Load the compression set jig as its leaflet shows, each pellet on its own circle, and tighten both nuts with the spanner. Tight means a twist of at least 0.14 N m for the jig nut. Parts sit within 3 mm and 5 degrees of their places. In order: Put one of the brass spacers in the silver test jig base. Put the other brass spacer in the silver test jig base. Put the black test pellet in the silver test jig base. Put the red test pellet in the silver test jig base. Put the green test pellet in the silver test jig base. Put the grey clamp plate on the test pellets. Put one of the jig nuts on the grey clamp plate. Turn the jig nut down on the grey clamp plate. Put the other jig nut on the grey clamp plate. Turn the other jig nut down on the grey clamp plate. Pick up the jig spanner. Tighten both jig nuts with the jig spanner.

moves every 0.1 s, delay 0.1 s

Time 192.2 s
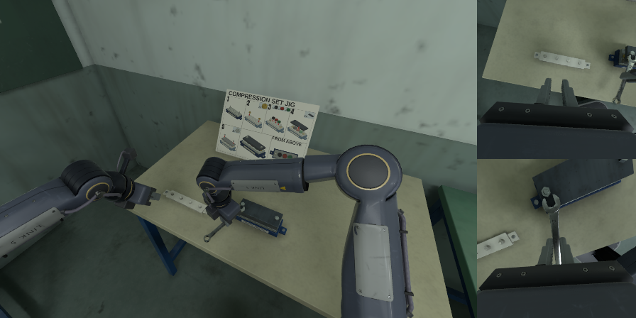C541 R489652340509599508572499431013e555570312 L434631349519583552594500466019e376582256

R537479504500481500500
R550490507500476500500
R556498508500473500500e551499483
R556499508500472500500e549502481
R557500509500470500500
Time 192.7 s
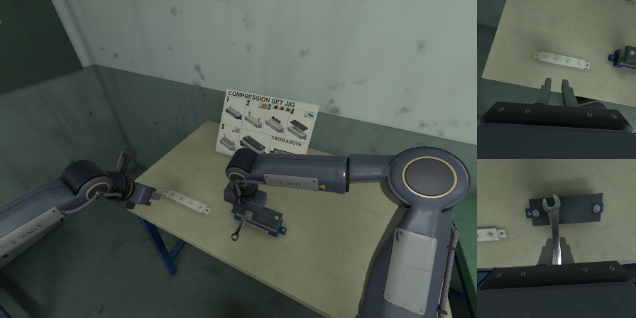C541 R507645342505599511592500461013e574566304 L434631350519583552594500466019e376583256

R556500508500469500500
R554500508500469500500
R554500508500469500500
R553500507500468500500e535511477
R551500507500468499500
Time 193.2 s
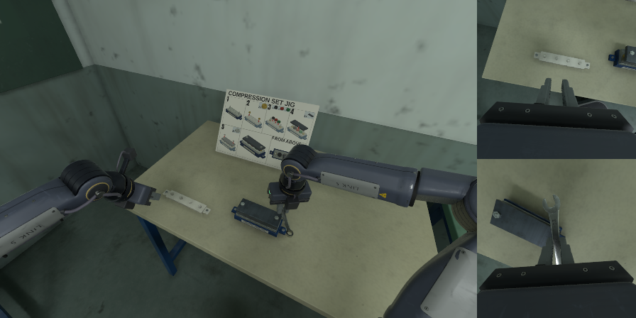C541 R537645347498599512599500516013e596568291 L434631350519583552594499466019e376583256

R551500507500468499500
R551500507500469500500
R551500507501469500500
R550500506500468500500
R550500506500468500500e520522492
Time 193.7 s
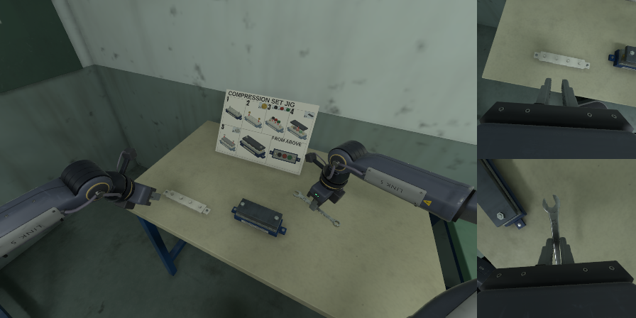C541 R563645351492599509574500567013e611575281 L434631350519583552594500466019e376583256

R550500507500469500500e518523495
R551500507500469499500e515522497
R551500506500469499500
R553501506500468499500
R553501507500469500500
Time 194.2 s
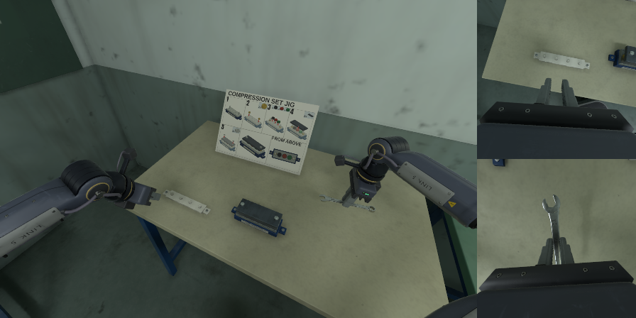C541 R590646355488599503526500597013e619586278 L434631350519583552594500466019e376583256

R555500507500468500500
R556500507501469500500
R556504507501470499500
R553510508500472499500
R543524506500474499500
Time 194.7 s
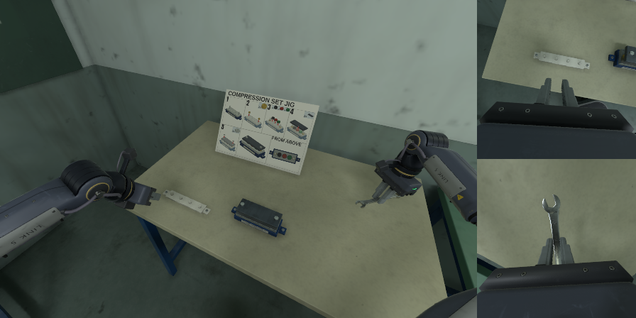C541 R619647359487599497471500596013e621596283 L434631350519583552594500466019e376583256

R530536504500476499500
R516537502501482498500
R505531501501488499500
R500521500
R499513500
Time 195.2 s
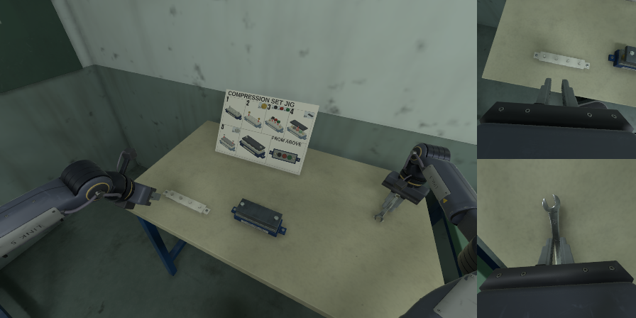C541 R633663361490599492438500579013e621607289 L433631349519583552594500466019e376583256

hold
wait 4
R499499499
hold
hold
hold
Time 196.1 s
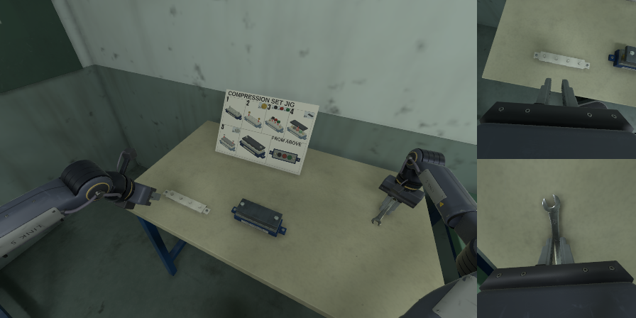C541 R633667361490599492438500578013e622608289 L434631350519583552594500466019e376583256

R499500500500499500513
hold
hold
hold
R500499499
hold
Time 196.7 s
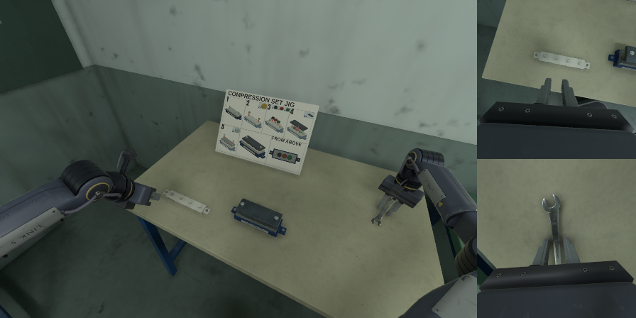C541 R633667361490599492437500578026e622608289 L434631350519583552594500466019e376583256

R500493499
R499484499
R497472496
R492462489
R488461483
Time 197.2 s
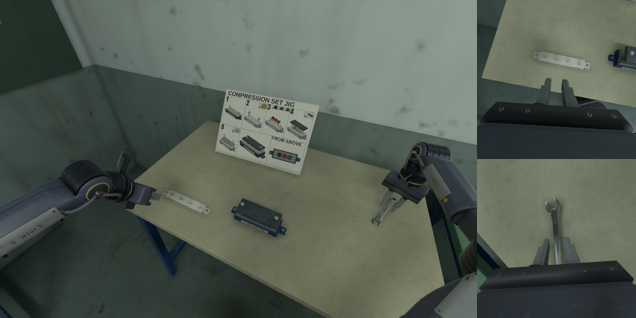C541 R632659360490599492437500578026e621605289 L434631349519584552594500466019e376583256

R485465479
R486474480
R490483485
R493490490
hold
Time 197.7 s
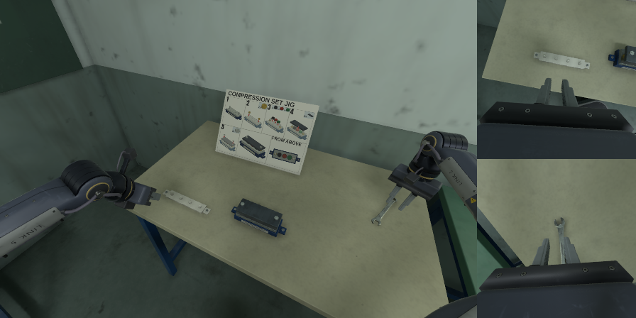C541 R626645352491599492437500578026e623595279 L434631350519583552594500466019e376583256

hold
hold
hold
hold
hold
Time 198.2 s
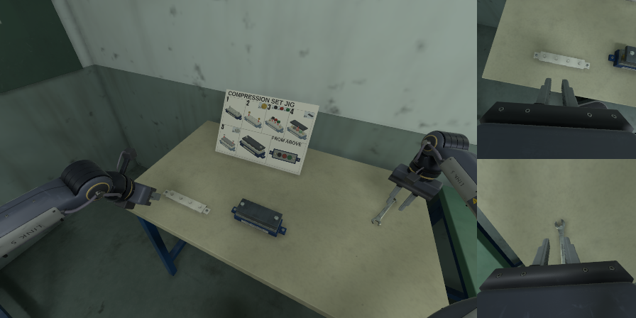C541 R626644351490599492437500578026e623594278 L434631350519583552594500466019e376583256

hold
hold
hold
hold
hold
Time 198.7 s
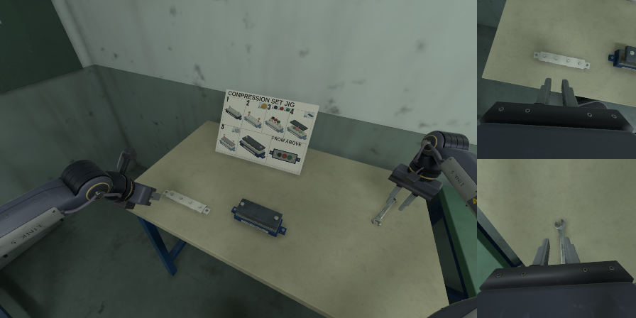C541 R626644351490599492437500578026e623594278 L434631350519583552594500466019e376583256

done
